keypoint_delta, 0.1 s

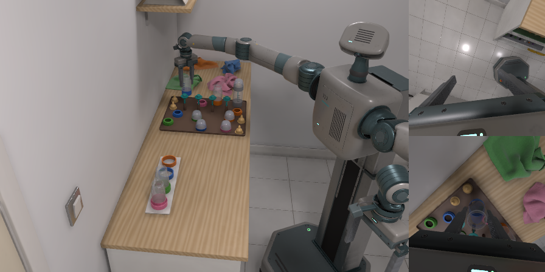R -96 978 1959, 0 100 0, 81 0 58, 57. L 434 818 626, 0 100 0, -35 0 94, 128. Base. Camera 1111, 0 57 82, 100 -1 0

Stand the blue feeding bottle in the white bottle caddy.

R498436466503501503496500498 L501500500499500499499501499 B500500500
